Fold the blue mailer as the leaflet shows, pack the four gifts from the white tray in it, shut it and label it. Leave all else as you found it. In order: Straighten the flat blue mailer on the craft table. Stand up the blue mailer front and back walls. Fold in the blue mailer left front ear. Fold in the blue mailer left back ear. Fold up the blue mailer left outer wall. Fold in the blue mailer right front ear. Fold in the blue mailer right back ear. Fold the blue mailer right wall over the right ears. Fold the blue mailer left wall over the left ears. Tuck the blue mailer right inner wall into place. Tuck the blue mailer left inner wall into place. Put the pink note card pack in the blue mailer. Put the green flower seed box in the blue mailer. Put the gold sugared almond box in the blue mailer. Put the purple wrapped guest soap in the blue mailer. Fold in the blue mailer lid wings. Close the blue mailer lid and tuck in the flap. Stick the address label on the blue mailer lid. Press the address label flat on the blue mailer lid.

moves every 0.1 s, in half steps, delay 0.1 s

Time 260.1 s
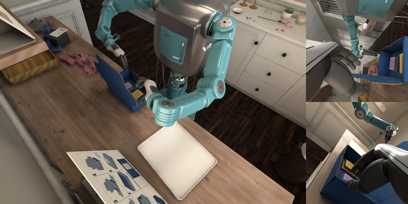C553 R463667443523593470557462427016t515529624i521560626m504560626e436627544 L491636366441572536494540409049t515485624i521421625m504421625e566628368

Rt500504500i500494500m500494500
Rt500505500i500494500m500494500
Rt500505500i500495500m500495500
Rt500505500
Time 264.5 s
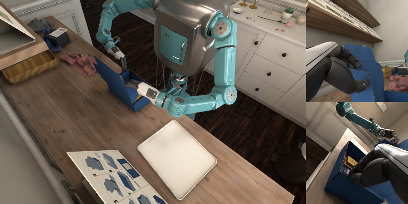C553 R463671442523593470557462427000t515545623i522552626m505546624e437629543 L485642383438543566569570519028t515472623i521432624m504425624e593657385

L495504510523474518500t500514502
L495506510517472522500t500508501i500498501m500500501
L495508512516470522500
L493508511514472519500e496542575
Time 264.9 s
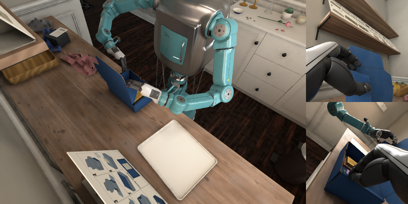C553 R463671442523593470557462427000t515545623i522552626m505546624e437629543 L483641385421523557552574542046t515485625i521424626m504424626e595667399

L494504506508482512500t501500500i500501500e496524547
L497502503t500499500
Lt501498500m500501499
Li500502499
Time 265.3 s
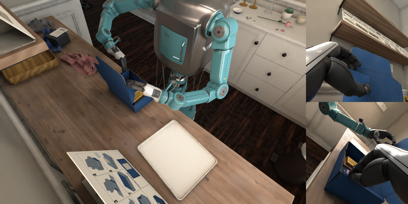C553 R463671442523593470557462427000t515545623i522552626m505546624e437629543 L483642386414514549542575551046t515486625i521425626m504424625e594670405

Lt501494499i500505499m500503499
Lt501490499i500507499m500504499
Lt501487498i500507499m500505499
Lt500492499i500503499m500504499
Li500502500m500505500
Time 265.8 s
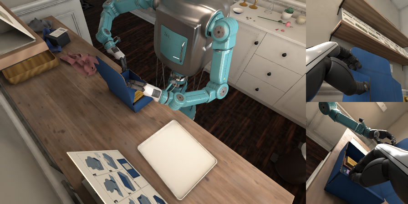C553 R463671442523593470557462427000t515545623i522552626m505546624e437629543 L483642386414514550542575551033t516477623i521433624m504426625e594670405

Lt500501501i500499501m500504500
L499500498496504495500t500502501i500498501m500503500
L502498493489516487500t499503501i500495501m500501500
Rt501500500i499494498m500502500 L503496491483524480500t499505500i500493500m500497499
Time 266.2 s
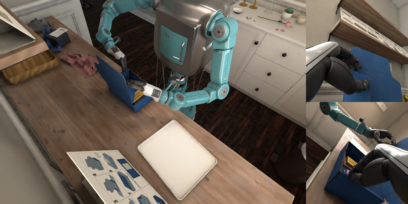C553 R463671442523593470557462427000t515545623i522552626m505546624e437629543 L483642386418520553548575546034t516478624i521431625m504427626e595667400

Rt501501500i499491497m499500500 L505496488481528479500t499505500i500493500
L503496491481528479500t499505500i500495500m500496500
L503496491481528479500i500497500
L503496491479526479500t500504500i500498500m499497500
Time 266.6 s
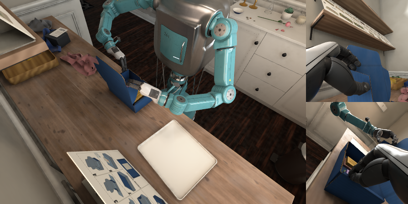C553 R463671442523593470557462427000t515546623i523551626m504546624e437629543 L485642384434540564566571524045t515484624i521424625m504423625e594657385

Rm501500500 L503496489474524483500
L501496489470524486500t500503500i500498500m500497500
L499496490469524489500
L499496492470524493500t500502500i500498500m500497500
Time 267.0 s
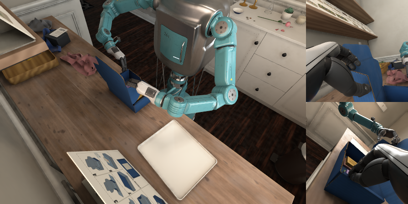C553 R463671442523593470557462427000t515546623i523551626m505546624e437629543 L486642382451559564575566497051t515487624i521421625m504420625e589648376

L499496492471524495500t500501500m500498500
L499498492470526499500i500498500
L499498492471528501500
L500498494471528503500i500498500
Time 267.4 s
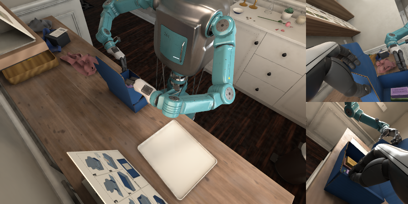C553 R463671442523593470557462427000t515546623i523551626m505546624e437629543 L486642380464573558573561469053t515488624i521420625m504419625e581642372

L499498492473528502500
L508484481480522502500
L525456459490512501500
R498490501500496500500i498493497m500501500 L545456469492502501500t500495500i500505500m500505500
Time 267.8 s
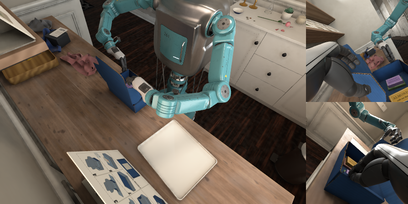C553 R463671442523593470557462427000t515546623i523551626m505546624e437629543 L489638375471580552566556450054t515488624i521418625m504419625e575635369

R492456502496494501500t500497501i498498499m500504501 L561486512487498498500e572496490
R480432502489488506500t500495501i499502500m500508501 L569518553482496497500t500490500i500510500m500509500e601512499
R464436507482480508500t500488501i499509499m500511501 L574530569480496498500t500496500i500505500m500504500
R454450508478474509500t500493501i500504500m500508501 L564540568480496498500t501492499i500505499
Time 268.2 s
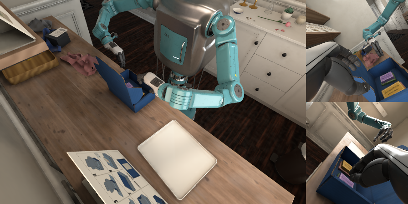C553 R459660443523591466565460435000t515540624i522554626m505553625e436626543 L503639382471586541568549445038t515480624i521427625m504427625e593636368

R450456508478474509500t500491501i500509500m500509501 L543554562482496497500t501500500i500501500m500502500
R452454507476474510500t500497500i500503500m500504500 L520572557482496497500t500497500i500504500m500505500
R452454507476472510500t500492500i499508500m500508500 L504584553482498497500t500498501i500503501
R454456500478472509500t500497500i499503500m500503500e490494470 L489590550487498498500t500496500i500504500m500505500
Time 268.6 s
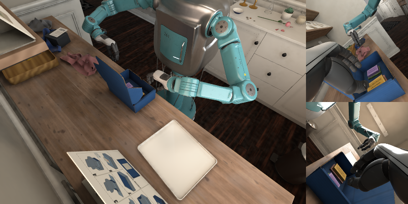C553 R449650444524586455578455457014t515532624i521561626m504562625e435626541 L509653394471592528570540441031t515477624i521431625m504431625e605639372

R457458491478474509500t500493500i500507500m500507500e487494458 L475590546492498501500t500496500i500504500m500505500
R459458484478474509500t500497500i500503500m500503500e488494449 L475568533t500495500i500505500m500505500
R460458481476474510500t500492500i500507500m500508500 L486534515i500504500m500505500
R460456479476474510500t500497500i500503500m500503500 L497508503t500496500i500505500m500505500
